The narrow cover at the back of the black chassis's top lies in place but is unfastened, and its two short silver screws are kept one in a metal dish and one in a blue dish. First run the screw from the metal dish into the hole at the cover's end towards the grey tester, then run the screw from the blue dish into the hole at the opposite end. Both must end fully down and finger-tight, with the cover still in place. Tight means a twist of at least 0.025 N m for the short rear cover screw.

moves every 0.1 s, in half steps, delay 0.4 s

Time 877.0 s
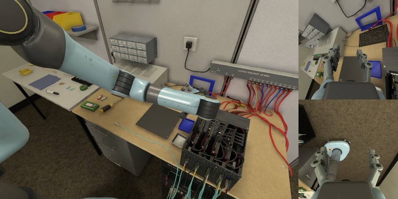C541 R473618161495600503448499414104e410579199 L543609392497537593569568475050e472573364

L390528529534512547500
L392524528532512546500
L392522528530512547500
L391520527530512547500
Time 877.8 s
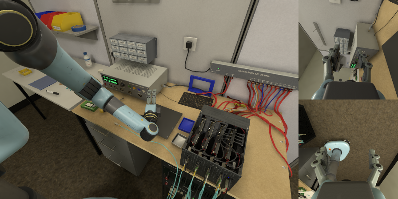C541 R473618161495600503448499414104e410579199 L497622405511491599505600509050e434580372

L403516519525512550500
L405518518522512551500
L408524517519514552500
L408528517517514553500
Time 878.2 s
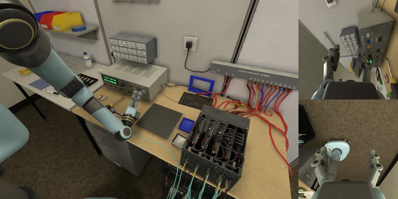C541 R473617161495600503448499414104e410579199 L475626410527478594470591530050e415577374

L409534515514514554500
L409538514511516555500
L410544512509516556500
L408550511504514556500
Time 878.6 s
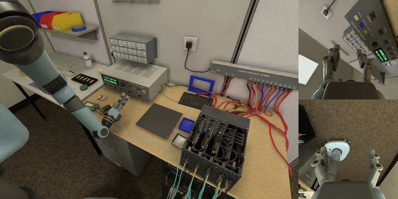C541 R473617162495600503448499414104e410579199 L454630414545477586443567548050e399572374

L405556509500512556500
L401560508498512556500
L412556504494510550500
L426546501494506541500
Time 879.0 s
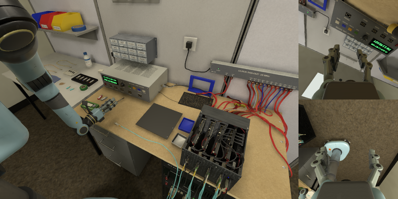C541 R473617162495600503448499414104e410579199 L435639416561493579428536559050e387566372

R500500500 L443534502494504530500
L458524502496502520500
L478514500497500512500
hold
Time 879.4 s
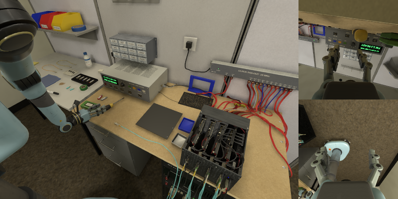C541 R473617162495600503448499414104e410579199 L415651417566519573425509565050e379561369

hold
hold
hold
hold
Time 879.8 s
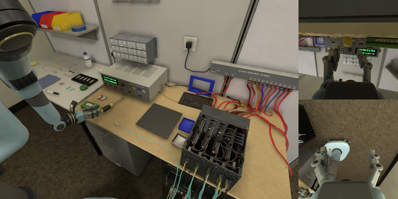C541 R473618162495600503448499414104e410579199 L407655417563529572425500566050e377560368

L518504519500502500494
L535510535
L542514540500504500500
L537512535
L529512530
L523512523
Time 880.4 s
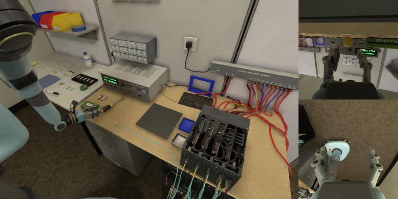C541 R473618161495600503448500414104e410579199 L409656419564530571425500567049e378560369

L515510515
L511508511500500500500
hold
hold
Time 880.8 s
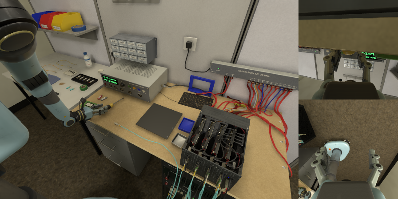C541 R473618162495600503448499414104e410579199 L417659427565529570427500568044e385564372

hold
hold
hold
hold
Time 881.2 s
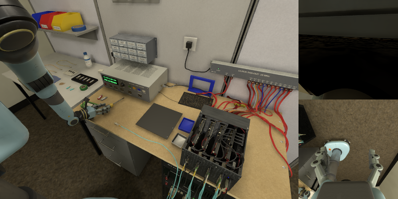C541 R473618162495600503448499414104e410579199 L419660429565529570427500568044e388566372

L498502499
hold
hold
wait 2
L500500500
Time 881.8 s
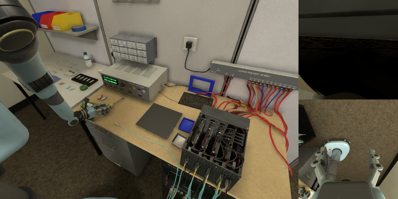C541 R473618162495600503448499414104e410579199 L419661429565529570427500568044e388566372

L500502500
hold
L500502500
L500504500
hold
L500500500
hold
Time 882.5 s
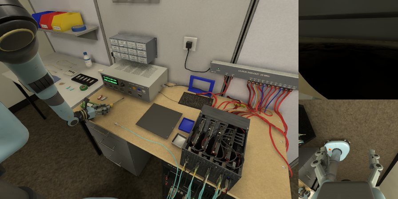C541 R473618162495600503448499414104e410579199 L419661429565529570427500568044e388567372

hold
hold
hold
hold
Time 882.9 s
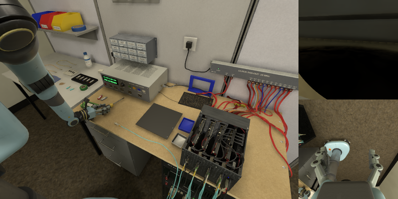C541 R473618161495600503448499414104e410579199 L419661429565529570427500568044e389567371

L500498500
L500498500500500500460
L500498500500500500460
L500498500500500500460
L500498500500500500463
hold
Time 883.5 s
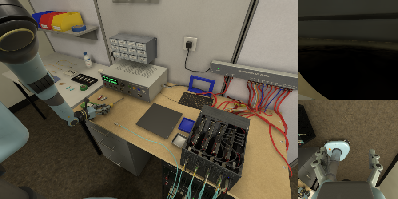C541 R473618162495600503448499414104e410579199 L419661429565529570427500568044e388567372

hold
hold
hold
hold
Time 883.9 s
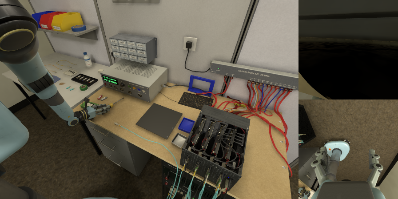C541 R473618162495600503448499414104e410579199 L419661429565529570427500568032e388567372

L500494500
L498488499
L495478496
L493470491
L488462488
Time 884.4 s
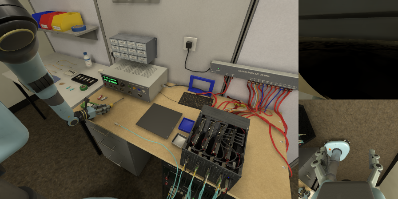C541 R473618162495600503448499414104e410579199 L419661429565530570427500568032e388567372

L486464487
L491478492
hold
L502498501
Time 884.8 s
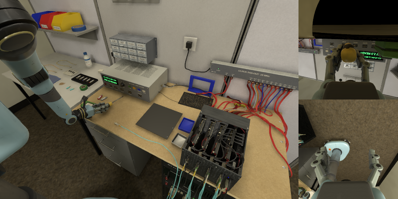C541 R473618162495600502448499414104e410579199 L418656428565530570426500568032e384562374

hold
L503498499499498497500
L517494490488490482500
L535492480477482466500
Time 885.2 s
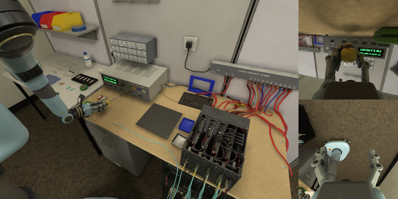C541 R473618162495600503448499414104e410579199 L417652426565530570427500568032e380556376

L545490476474478459500
L547488477475476457500
L547486481475476457500
L547488481475478457500
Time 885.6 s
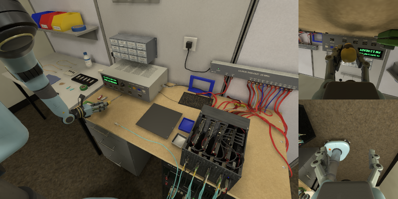C541 R473617162495600502448499414104e410579199 L419651425564528572424511564032e380556376

L548488484475478457500
L548486484475478457500
L548486484476478459500
L548488484476478459500
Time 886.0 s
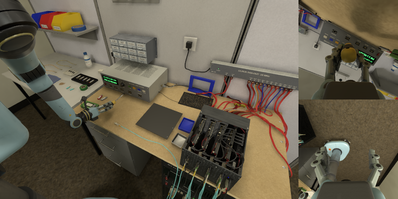C541 R473618162495600502448499414104e410579199 L429649420559523578423546544032e382557376

L550488484477478458500
L549488486477476458500
L550488484477476458500
L550488484476476459500
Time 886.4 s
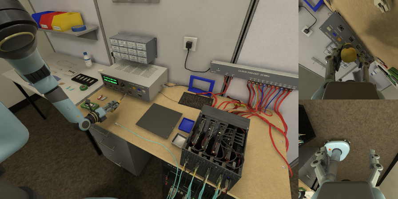C541 R473618162495600502448499414104e410579199 L439646417552520583437575521032e385559378

L551490483476476459500
L552490481477476458500
L552490481477476458500
L554490480474474459500
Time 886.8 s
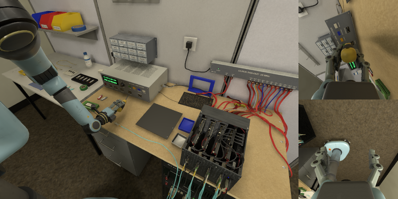C541 R473618162495600502448499414104e410579199 L450644414543520588462593497032e391562379

L555490478475474461500
L555490478477474462500
L558488477475472461500
L559488473475470461500
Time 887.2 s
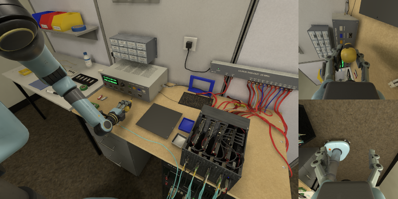C541 R473618162495600502448499414104e410579199 L461642410533525591495597475032e398565381

L562486472475470461500
L563484470477470462500
L563482470476468464500
L563482470475468466500
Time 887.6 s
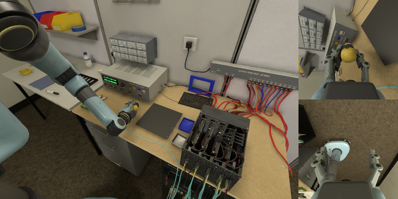C541 R473618162495600502448499414104e410579199 L474640405522534591529587460032e409568384

L563478468477466466500
L564474467477464466500
L566472467477462466500
L565470469479462467500
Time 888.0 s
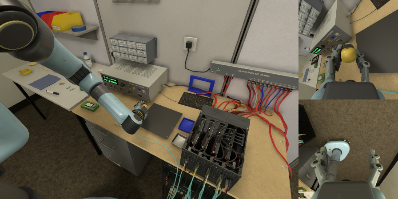C541 R473618162495600502448499414104e410579199 L487637398512545588561567458032e423570386

L563470470480462470500
L560468471479460472500
L557468472479458474500
L557468474479458474500
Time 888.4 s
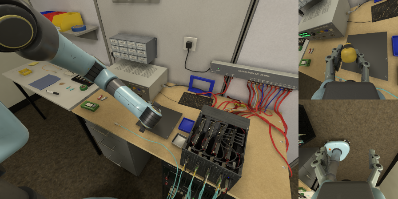C541 R473618162495600502448499414104e410579199 L501632391501558581585542469032e439568387

L555470473478456475500
L552470474478456475500
L549474473477456477500
L546478474478456480500
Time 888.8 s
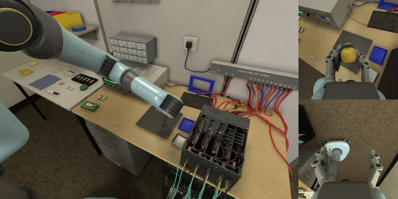C541 R473618162495600502448499414104e410579199 L514625385491571570598519493032e454564387

L545480476478454480500
L543484475477454482500
L541488474477456482500
L541490476477456484500
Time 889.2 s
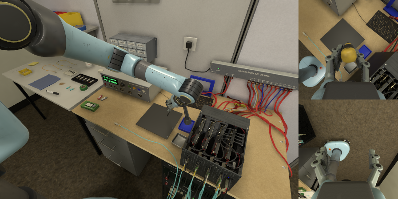C541 R473618162495600502448499414104e410579199 L525620379484583553597503524032e466558387

L535496478478458486500
L530504480479462487500
L519520486489478491500
L509532495
